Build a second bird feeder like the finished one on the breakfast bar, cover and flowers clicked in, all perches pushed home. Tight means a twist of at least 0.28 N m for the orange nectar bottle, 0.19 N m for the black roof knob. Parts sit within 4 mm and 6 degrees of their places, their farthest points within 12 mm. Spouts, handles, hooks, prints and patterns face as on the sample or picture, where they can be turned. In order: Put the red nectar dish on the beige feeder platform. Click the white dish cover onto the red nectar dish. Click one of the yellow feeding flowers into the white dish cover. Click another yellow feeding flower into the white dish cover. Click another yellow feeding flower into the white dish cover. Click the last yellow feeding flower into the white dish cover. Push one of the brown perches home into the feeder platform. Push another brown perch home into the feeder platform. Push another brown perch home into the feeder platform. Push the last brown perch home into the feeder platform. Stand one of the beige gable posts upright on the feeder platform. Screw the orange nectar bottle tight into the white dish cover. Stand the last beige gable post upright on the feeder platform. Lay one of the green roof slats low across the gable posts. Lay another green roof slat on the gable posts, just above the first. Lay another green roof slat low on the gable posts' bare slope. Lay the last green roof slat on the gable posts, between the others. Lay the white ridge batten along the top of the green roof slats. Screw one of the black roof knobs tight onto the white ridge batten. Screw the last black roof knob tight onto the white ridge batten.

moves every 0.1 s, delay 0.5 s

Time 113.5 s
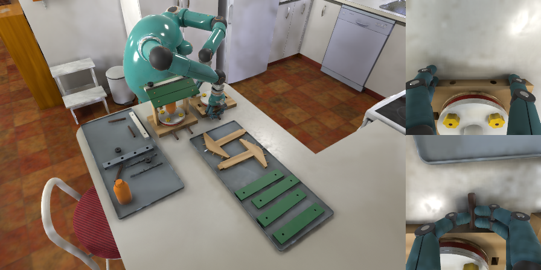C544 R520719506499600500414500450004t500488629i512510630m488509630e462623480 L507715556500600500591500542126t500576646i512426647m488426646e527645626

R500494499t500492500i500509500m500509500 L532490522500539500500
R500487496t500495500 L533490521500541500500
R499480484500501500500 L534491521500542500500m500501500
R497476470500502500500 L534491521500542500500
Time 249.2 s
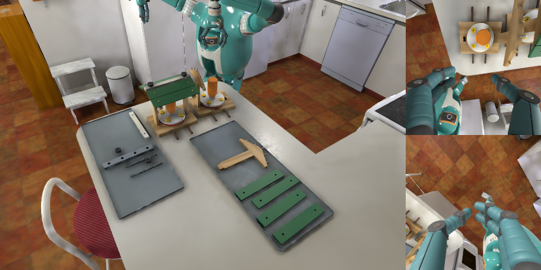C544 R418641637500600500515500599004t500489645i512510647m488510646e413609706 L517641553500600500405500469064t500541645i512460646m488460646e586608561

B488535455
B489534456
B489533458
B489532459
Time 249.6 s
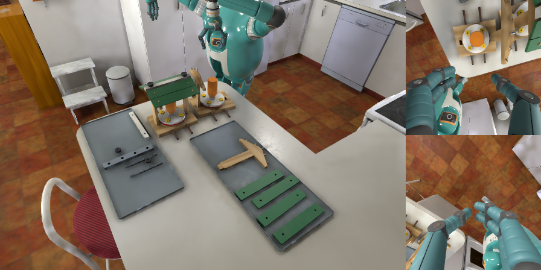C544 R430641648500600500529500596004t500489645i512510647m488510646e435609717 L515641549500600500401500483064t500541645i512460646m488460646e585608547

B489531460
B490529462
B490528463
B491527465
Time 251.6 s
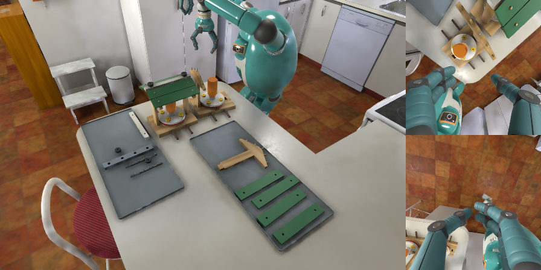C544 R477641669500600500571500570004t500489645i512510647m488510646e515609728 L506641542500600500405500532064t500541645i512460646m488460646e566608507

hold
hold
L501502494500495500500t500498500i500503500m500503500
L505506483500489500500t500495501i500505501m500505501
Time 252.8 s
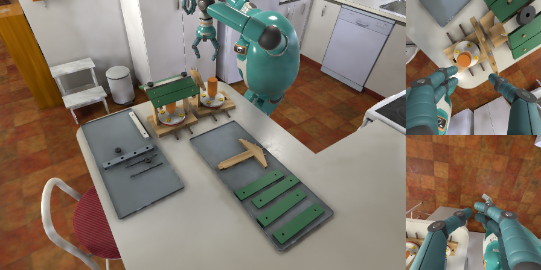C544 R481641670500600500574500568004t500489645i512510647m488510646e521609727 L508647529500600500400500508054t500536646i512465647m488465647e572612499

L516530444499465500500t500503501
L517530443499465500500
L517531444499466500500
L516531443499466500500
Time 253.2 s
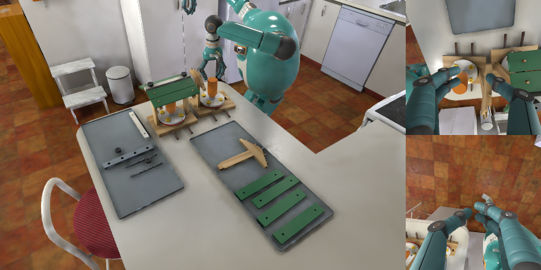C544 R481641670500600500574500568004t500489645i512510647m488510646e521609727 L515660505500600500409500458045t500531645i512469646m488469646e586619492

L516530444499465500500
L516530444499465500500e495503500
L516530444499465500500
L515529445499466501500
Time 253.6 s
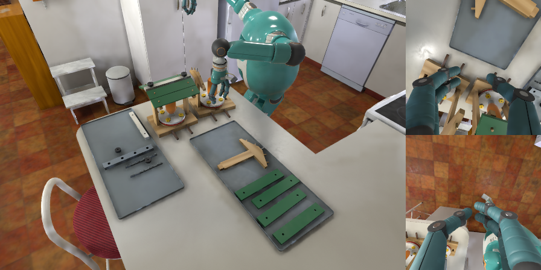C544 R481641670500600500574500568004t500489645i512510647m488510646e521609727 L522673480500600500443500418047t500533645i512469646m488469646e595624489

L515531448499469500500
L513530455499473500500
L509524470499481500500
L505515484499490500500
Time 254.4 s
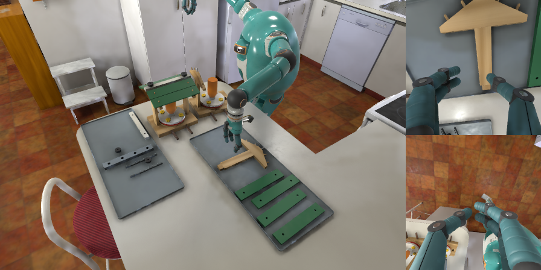C544 R481641670500600500574500568004t500489645i512510647m488510646e521609727 L536700434500600500538500407047t500533646i512469646m488469646e585632488

L502503500500499500500
L504508500500498501500
L507514500500498501500
L508518500500498500500
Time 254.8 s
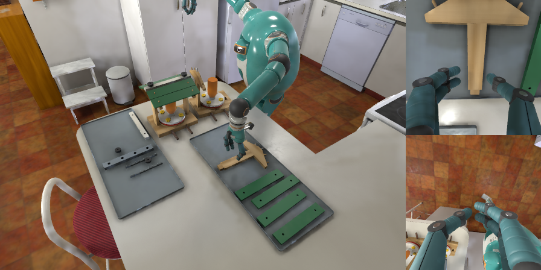C544 R481641670500600500574500568004t500489645i512510647m488510646e521609727 L537704430500600500546500411047t500533646i512469646m488469646e582635488

L506519499
L502517500
L500511500
L500505500
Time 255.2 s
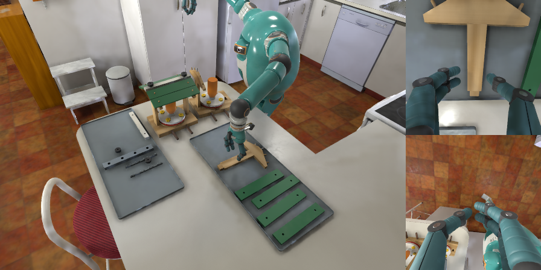C544 R481641670500600500574500568004t500489645i512510647m488510646e521609727 L538705430500600500547500412047t500533646i512469646m488469646e583635488

L500502500
hold
hold
hold
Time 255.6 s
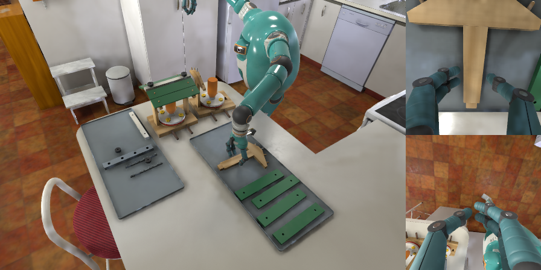C544 R481641670500600500574500568004t500489645i512510647m488510646e521609727 L540713430500600500549500413047t500533646i512469646m488469646e584637487

Lt500491500i500508501m500508501
Lt500488500i500511501m500511501
Lt500492500i500508500m500508500
Lt500492497i500506498m500506498
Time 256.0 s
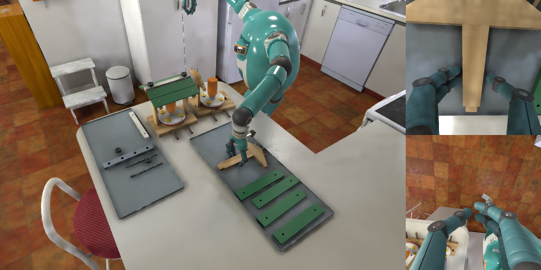C544 R481641670500600500574500568004t500489645i512510647m488510646e521609727 L540715430500600500549500413047t500533646i512469646m488469646e584638487

Lt500480492i500514495m500514495
Lt500470485i500523491m500523491
Lt500469485i500524491m500524491
Lt500468485i500526490m500526490
Lt500469485
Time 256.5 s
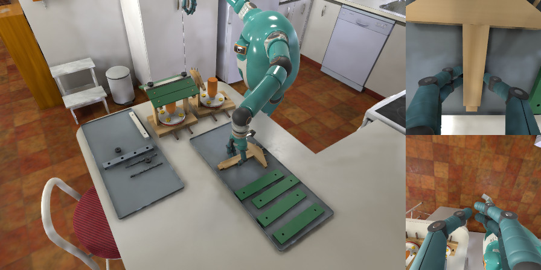C544 R481641670500600500574500568004t500489645i512510647m488510646e521609727 L540714430500600500549500413034t500526646i512475647m488475647e584638487

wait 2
L499493501
L498484502500501500500
L491470505499506501500
L484459508498513501500
L474452514498520500500
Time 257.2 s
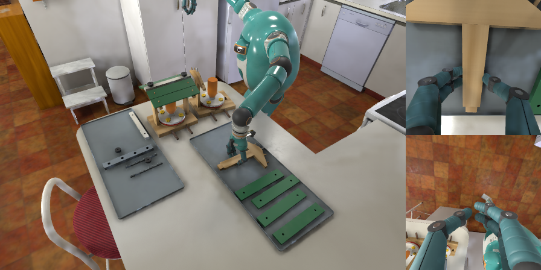C544 R481641670500600500574500568004t500489645i512510647m488510646e521609727 L540715430500600500549500413031t500523645i512476646m488476646e584638487

L467450519497525500500
L461452523496528501500e490483506
L459453526496531502500e488483507
L457458530495533503500
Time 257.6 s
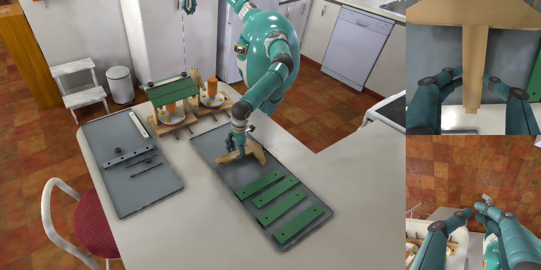C544 R481641670500600500574500568004t500489645i512510647m488510646e521609727 L537706431499600499543499410031t500523645i512476646m488476646e585635487

L455462533495534503500
L454464535494534504500
L455468538494534505500
L456470541493535506500
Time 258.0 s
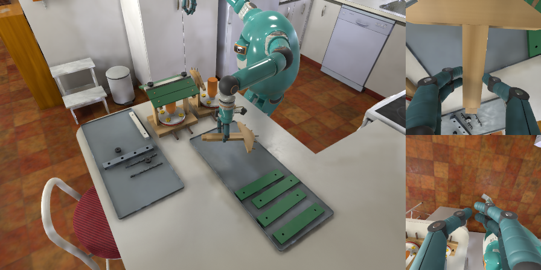C544 R481641670500600500574500568004t500489645i512510647m488510646e521609727 L523685439496600495507495400030t500523645i512476646m488476646e584628489

L457471543493535506500
L459472546492534507500
L460474548492534508500e489489508
L462475549492534509500
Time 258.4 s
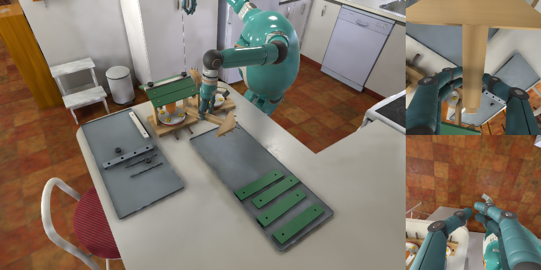C544 R481641670500600500574500568004t500489645i512510647m488510646e521609727 L503669454486599490458485410030t500523645i512476646m488476646e578623492

L465476551491533510500
L468477553491532511500
L470478555491532512500
L473479556490531513500
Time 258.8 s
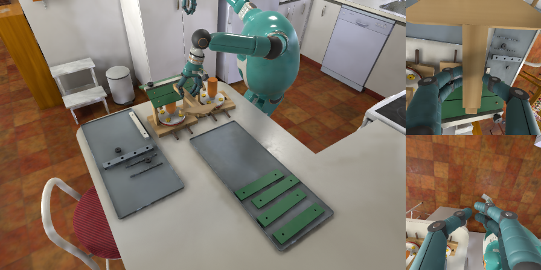C544 R481641670500600500574500568004t500489645i512510647m488510646e521609727 L485656472471595490422471445030t500523645i512476646m488476646e572619495

L475480558490531514500
L479480559489531515500e495496504
L483481560489530516500e498497503
L487482562489530518500e498498502
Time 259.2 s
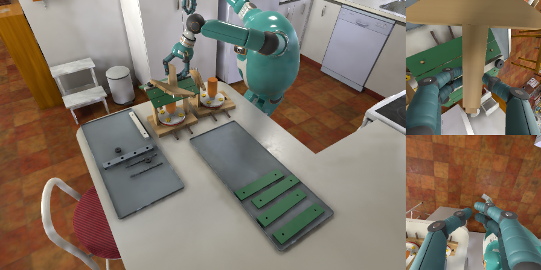C544 R481641670500600500574500568004t500489645i512510647m488510646e521609727 L470646495454589496412454492030t500523645i512475646m488476646e568616498

L491482562489530520500
L496485563488529521500
L501486562488527522500
L507486562488527524500
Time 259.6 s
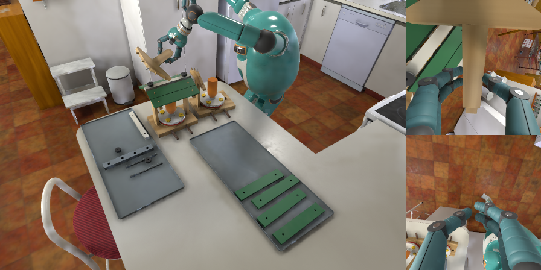C544 R481641670500600500574500568004t500489645i512510647m488510646e521609727 L459637520437577508431439539030t500523645i512475646m488476646e565615500

L512489562488527526500
L518492559488525528500e503505496
L523497556489523529500e503504497
L528503551490521529500e501513494
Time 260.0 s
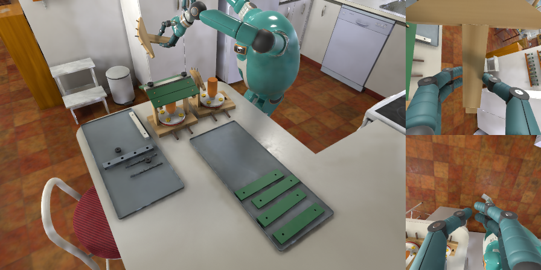C544 R481641670500600500574500568004t500489645i512510647m488510646e521609727 L455630548424559526474435572030t500523645i512475646m488476646e564615501

L531509547491520528500e495527492
L532518541491518526500
L531519534493515525500
L528520528494512522500
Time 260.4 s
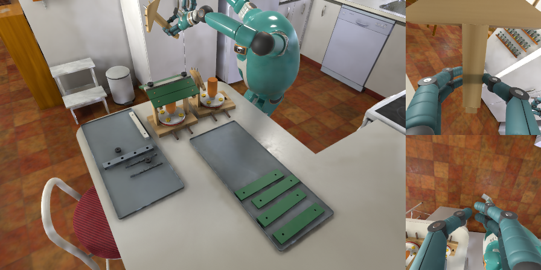C544 R481641670500600500574500568004t500489645i512510647m488510646e521609727 L461625574419535547527451583030t500523645i512475646m488476646e564617500

L520515519496508516500
L512509511498505510500e495529499
L505504505
hold
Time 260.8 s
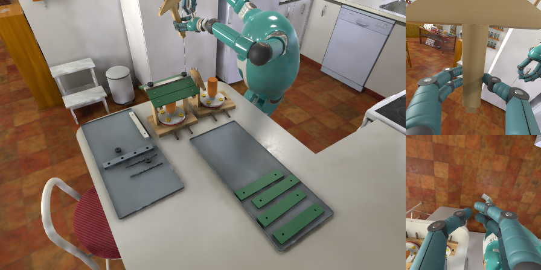C544 R481641670500600500574500568004t500489645i512510647m488510646e521609727 L474629594426512566563481575030t500523645i512476646m488476646e562627497

hold
L499500500500500500500
B500499503
B500497510
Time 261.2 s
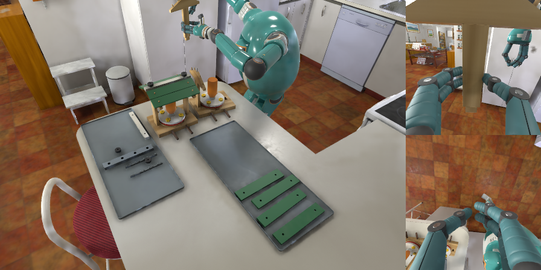C544 R481641670500600500574500568004t500489645i512510647m488510646e521609727 L482635601432501573573499568030t500523645i512476646m488476646e559644495

L500500500 B501495519
B501492527
B501489535
Lt500470486 B502486543
B503485550
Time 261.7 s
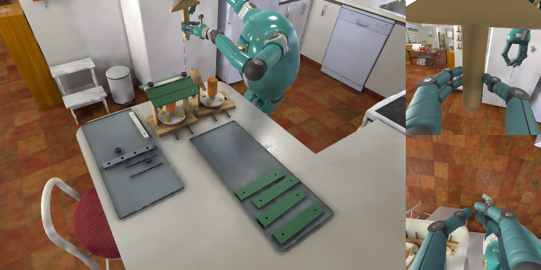C544 R481641669500600500573500568004t500489645i512510647m488510646e521609727 L482635601431500573573499569030t500523645i512476646m488476646e559645495

B503483557
B503481563
B503479569
B504478573
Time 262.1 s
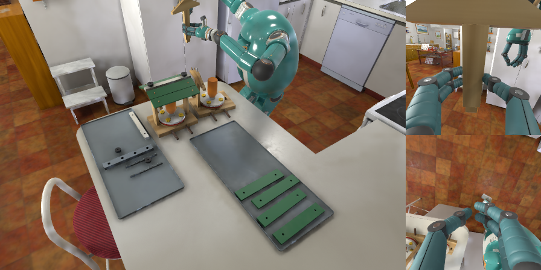C544 R476641663500600500567500574004t500489645i512510647m488510646e512609724 L483635594425500566566499575030t500523645i512476646m488476646e568645496

B504477576
B504476579
B505476582
B505475584
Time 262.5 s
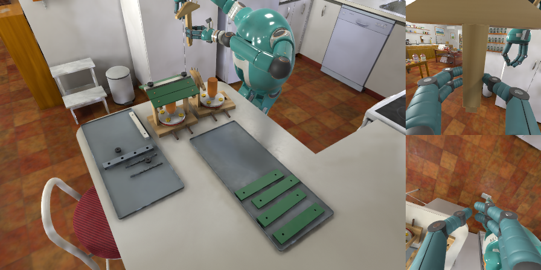C544 R469641648500600500553500585004t500489645i512510647m488510646e494609715 L487635582415500552552499585030t500523645i512476646m488476646e588645500

B505475583
B504475582
B504475581
B504476579
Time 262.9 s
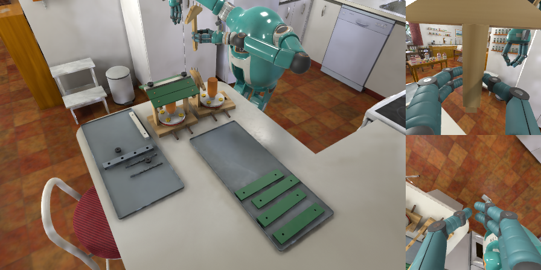C544 R463641628500600500532500595004t500489645i512510647m488510646e473609699 L496635568405500531531499595030t500523645i512476646m488476646e612645510

B505477576
B504479572
B504480567
B503481562
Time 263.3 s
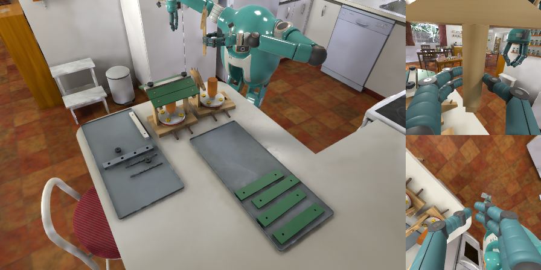C544 R462641605500600500507500600004t500489645i512510647m488510646e454609676 L509635555400500507507499600030t500523645i512476646m488476646e636645528

B503483557
B502486549
B502488542
B501490533
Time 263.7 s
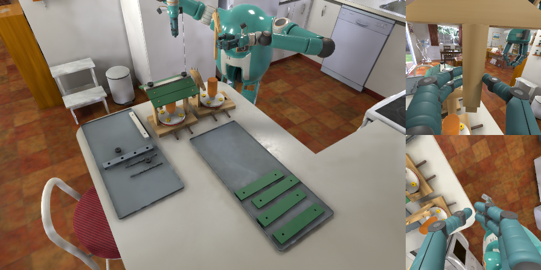C544 R466641584500600500485500599004t500489645i512510647m488510646e442609652 L523635546401501484484499599030t500523645i512476646m488476646e653645549

B501492525
B500494517
B500497509
hold
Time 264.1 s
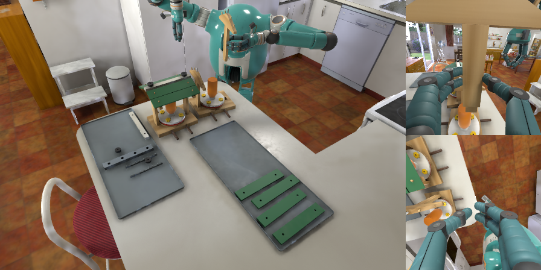C544 R472641570500600500469500595004t500489645i512510647m488510646e438609632 L535635542405500468468499595030t500523645i512476646m488476646e663645567

hold
hold
hold
L499501500
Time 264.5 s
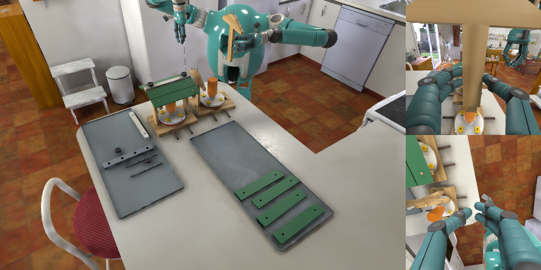C544 R475641565500600500463500593004t500489645i512510647m488510646e436609623 L540635541408500462462499592030t500523645i512476646m488476646e666645576

L500505500
L501512501
L501529502500499500500e499539499
L500545502e497562501
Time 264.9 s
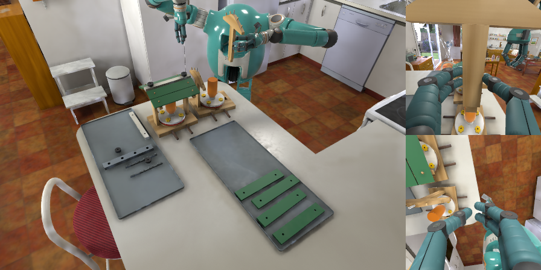C544 R476641565500600500463500593004t500489645i512510647m488510646e436609622 L540635541408500462462499592030t500523645i512476646m488476646e667645576

L500556501500498500500e495575508
L500557501e493575517
L499555501500499501500e491570522
L497548500500499501500e489558522
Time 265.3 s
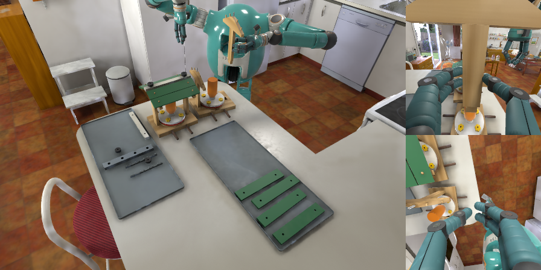C544 R476641565500600500463500593004t500489645i512510647m488510646e436609622 L540639542408500462462500592030t500523645i512476646m488476646e667647576

L496534499e490538515
L496518498500499500500e492520508
L497507499e496508503
Le498502500
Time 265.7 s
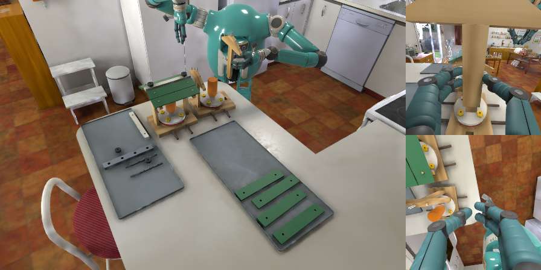C544 R476641565500600500463500593004t500489645i512510647m488510646e436609622 L540663542408501460460500592030t500523645i512476646m488476646e665676580

hold
hold
hold
hold
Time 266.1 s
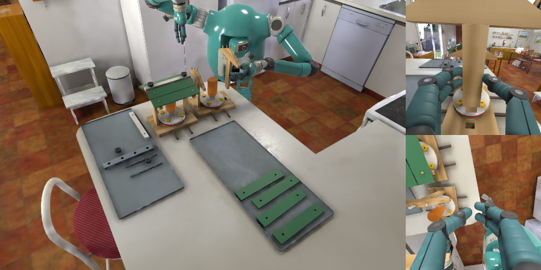C544 R475641565500600500463500593004t500489645i512510647m488510646e436609622 L538675541409500459459499591030t500523645i512476646m488476646e661694586

L500504500
L500509500499500499500e498508505
L499516500e497513509
L499522500e496516512
